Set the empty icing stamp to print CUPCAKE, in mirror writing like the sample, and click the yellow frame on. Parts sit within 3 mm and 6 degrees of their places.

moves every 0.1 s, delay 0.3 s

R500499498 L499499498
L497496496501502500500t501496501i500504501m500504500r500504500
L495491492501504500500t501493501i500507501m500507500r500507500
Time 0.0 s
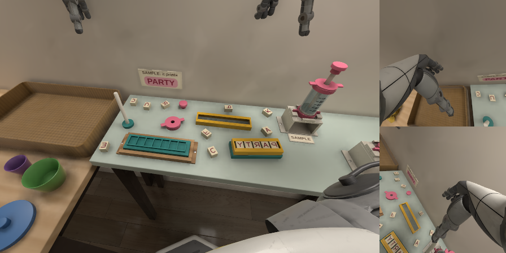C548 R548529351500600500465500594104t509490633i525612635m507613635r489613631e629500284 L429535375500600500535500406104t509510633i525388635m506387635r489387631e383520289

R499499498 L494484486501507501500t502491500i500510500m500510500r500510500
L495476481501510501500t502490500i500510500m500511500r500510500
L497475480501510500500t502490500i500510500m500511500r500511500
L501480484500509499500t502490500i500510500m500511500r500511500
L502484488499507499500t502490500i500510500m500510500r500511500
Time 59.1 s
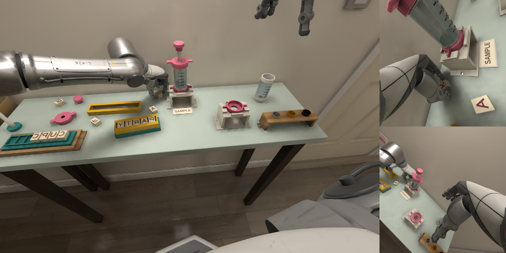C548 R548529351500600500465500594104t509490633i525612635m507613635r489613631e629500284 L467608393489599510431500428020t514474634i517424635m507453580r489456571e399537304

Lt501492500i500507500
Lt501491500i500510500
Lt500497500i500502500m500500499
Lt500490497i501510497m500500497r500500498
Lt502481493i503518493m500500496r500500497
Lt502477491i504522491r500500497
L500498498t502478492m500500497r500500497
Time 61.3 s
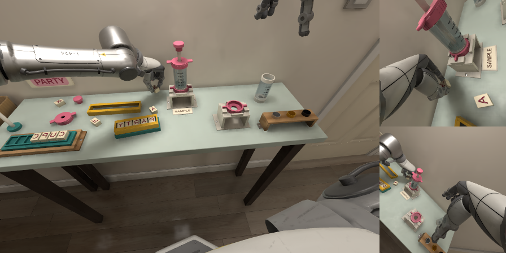C548 R548529351500600500465500594104t509490633i525612635m507613635r489613631e629500284 L464599390489599510435501424007t516465633i517432635m507451568r489453560e395530300

L469491479500482498500t501478492
L468492480500482498500t501478492e479496480
L467493480500481498500t501478492e482495481
L467493481500481498500t501478492
L467495482500481498500t501478492
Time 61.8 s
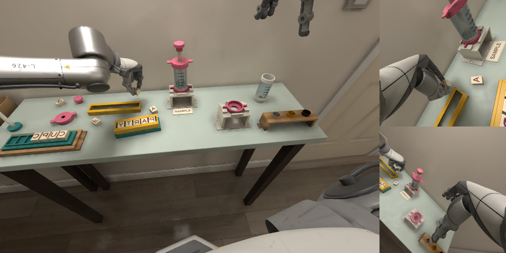C548 R548529351500600500465500594104t509490633i525612635m507613635r489613631e629501284 L447593378490599509463505407007t516465633i517432635m507451567r489453560e379529289

L467496482500481498500t501478492
L466497482500481498500t501478492
L466497483500482498500t501478492e488496483
L466497484499482498500t501478492
L466497484499481499500t501478492
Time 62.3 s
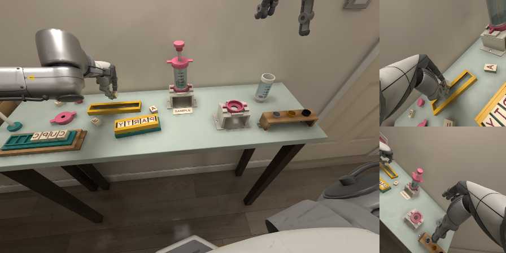C548 R548529351500600500465500594104t509490633i525612635m507613635r489613631e629500284 L430590369492599507498507400007t516465633i517432635m507451567r489453560e369527278

L466498483499481499500t501478492
L466498483499481498500t501478492
L466499483499481498500t501478492
L466499483498481499500t501478492e494495487
L466499483498482499500t501478492e495493487
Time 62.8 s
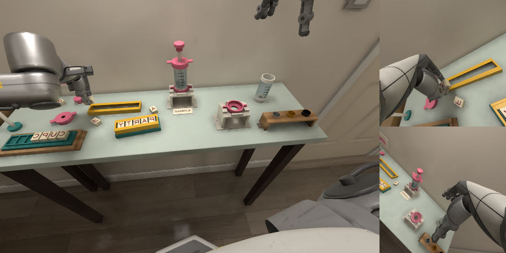C548 R548529351500600500465500594104t509490633i525612635m507613635r489613631e629501284 L412589360494600504532506405007t516465633i517432635m507451567r489453560e362526268

L467498483498482499500t501478492
L468499483498481500500t501478492
L469500483498481500500t501478492
L470500483498481500500t501478492
L471500483497481500500t501478492
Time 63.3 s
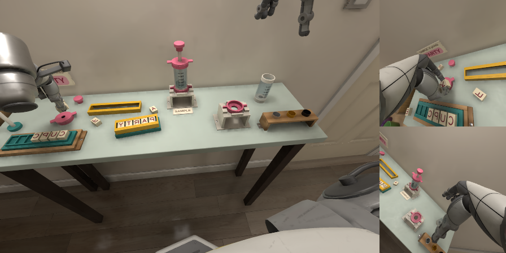C548 R548529351500600500465500594104t509490633i525612635m507613635r489613631e629500284 L396589352497600501560502420007t516465633i517432635m507451567r489453560e358524260

L473500484497482500500t501478492
L475500485497482500500t501478492
L478500486497482501500t500478492e501496500
L481501486497481501500t500478492e503496504
L485501487497481501500t500478492
